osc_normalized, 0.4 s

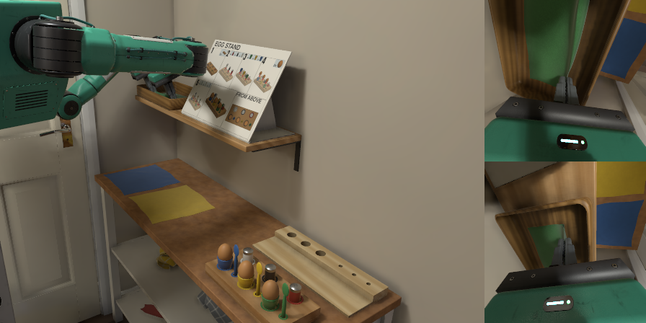R 705 27 375, 36 -10 -93, -89 28 -37, 3. L 758 201 372, 35 -10 -93, -89 27 -37, 2. Base. Camera -479 -1172 741, 76 54 -35, 59 -81 3

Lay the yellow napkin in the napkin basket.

[0.002, 0.002, 0.000, 0.000, 0.000, 0.000, 0.69, -0.002, -0.001, 0.001, 0.000, 0.000, 0.000, 0.69, 0.000, 0.000, 0.000]
